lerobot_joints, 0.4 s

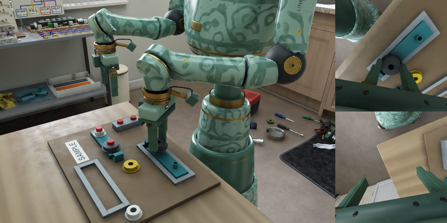R joints 10 -4 -12 93 44 -128 58, 383 -152 84, 0 0 -100, 0 100 0, 110. L joints 8 14 -25 95 56 -118 15, 354 187 56, 0 0 -100, 78 63 0, 40. Torso joints 532. Base. Camera 611 773 490, -38 -79 -48, -90 43 0
{"right_j1.pos": 9.7, "right_j2.pos": -3.9, "right_j3.pos": -12.2, "right_j4.pos": 92.8, "right_j5.pos": 43.5, "right_j6.pos": -127.7, "right_j7.pos": 57.7, "right_grip.pos": 100, "left_j1.pos": 8.2, "left_j2.pos": 14.4, "left_j3.pos": -25.3, "left_j4.pos": 95.5, "left_j5.pos": 55.8, "left_j6.pos": -117.7, "left_j7.pos": 14.7, "left_grip.pos": 36, "t1.pos": 532.5, "forward.pos": 0.0, "left.pos": 0.0, "turn_left.pos": 0.0}

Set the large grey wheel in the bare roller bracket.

{"right_j1.pos": 9.7, "right_j2.pos": -3.9, "right_j3.pos": -12.2, "right_j4.pos": 92.8, "right_j5.pos": 43.5, "right_j6.pos": -127.7, "right_j7.pos": 57.7, "right_grip.pos": 100, "left_j1.pos": 8.3, "left_j2.pos": 14.6, "left_j3.pos": -25.9, "left_j4.pos": 94.0, "left_j5.pos": 54.6, "left_j6.pos": -115.2, "left_j7.pos": 13.4, "left_grip.pos": 27, "t1.pos": 532.5, "forward.pos": 0.2, "left.pos": 0.0, "turn_left.pos": 0.0}
